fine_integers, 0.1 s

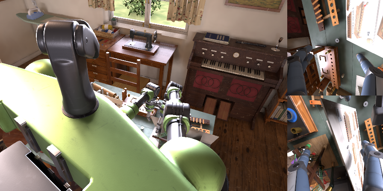R 604 86 247, 0 0 -100, 100 0 0, 126, tips 0 -75 146, 12 74 147, -12 74 147. L 718 229 171, 48 2 -87, -87 -4 -48, 115, tips 0 67 146, 12 -65 147, -12 -65 147. Base. Camera -132 -268 1133, 63 44 -64, 60 -80 3
60446,8562,24668,22203,22204,-57,12610,0,-7484,14560,1152,7362,14675,-1151,7362,14675,71751,22932,17132,-19738,18907,-4860,11544,0,6706,14592,1152,-6548,14703,-1151,-6548,14703,0,0,0

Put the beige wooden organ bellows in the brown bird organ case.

60371,8481,24684,22201,22191,-20,12610,0,-7483,14560,1152,7360,14675,-1152,7360,14675,69042,27706,19111,-21045,16168,-4611,9651,0,5606,14592,1151,-5448,14703,-1151,-5448,14703,0,-1,0
